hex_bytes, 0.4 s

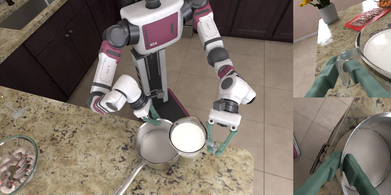R -43 656 349, 43 88 -19, -13 -15 -98, 2. L 132 558 189, -40 30 -86, -90 7 44, 6. Camera 739, -10 81 58, 99 13 0

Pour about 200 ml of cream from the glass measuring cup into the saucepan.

800800800800800800FEF8F07C07CC8E482AA21FF9
